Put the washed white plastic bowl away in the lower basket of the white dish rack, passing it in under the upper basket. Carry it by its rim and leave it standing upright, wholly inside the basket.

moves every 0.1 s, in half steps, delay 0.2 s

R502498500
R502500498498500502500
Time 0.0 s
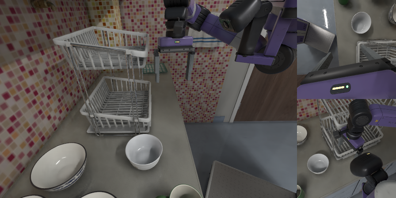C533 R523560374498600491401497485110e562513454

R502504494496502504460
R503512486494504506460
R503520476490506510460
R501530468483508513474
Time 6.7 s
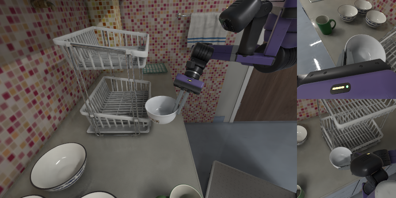C533 R525590365455572447413478544006e587560478

R454490544502522504500
R463494530502516504500
R477496517502510504500
R490496506
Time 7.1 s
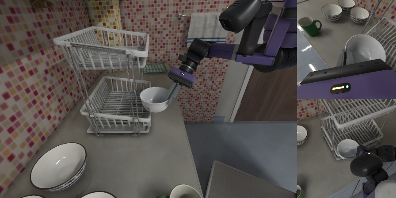C533 R516588378445572457423476559006e592559480

R498496500500502500500
hold
R500498500
hold
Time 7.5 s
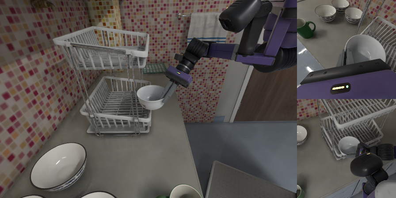C533 R513588380442571460426475562006e591559480

R492498504502500502500
R479498511502502502500
R459500520500508504500
R441502527500514504500
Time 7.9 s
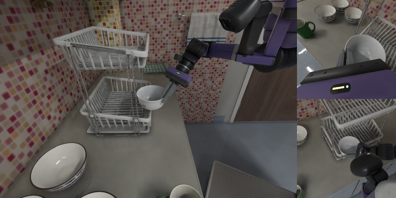C533 R512588380442571461426474562006e591559480

R432508533502520504500
R432514535502526506500
R434524535500528506500
R436532535498528504500
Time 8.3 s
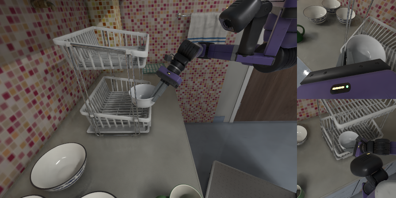C533 R500589386437570467433473569006e588560478

R436540535498524502500
R437544531500518498500
R439540525500510496500
R447536520500504496500
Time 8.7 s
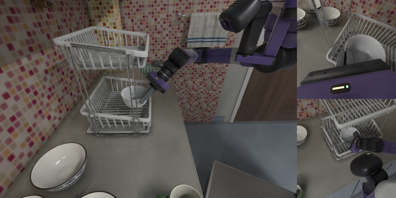C533 R485597394430568479448472581006e583567474

R463528512
R478520505500500498500
R488512501e492498496
R496508500e496498498
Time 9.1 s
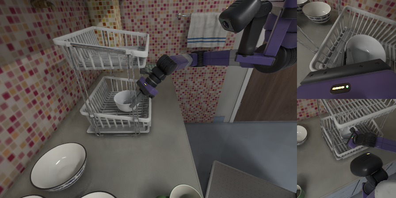C533 R473606398431570482451474584006e578571470

R500502498
hold
hold
hold
